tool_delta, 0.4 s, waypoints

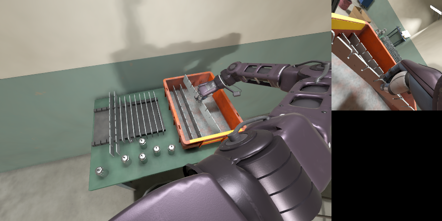R 172 535 425, -15 97 17, -95 -9 -30, 0, tips 12 33 105, 20 44 105, 5 45 105, -9 36 47, -18 35 43. Base. Head -33 56. Camera 659, 0 83 56, 100 0 0

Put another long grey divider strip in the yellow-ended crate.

R501500503503500509500t501509497i499495498m500496498r500499500l500499501 B500500500 E501500
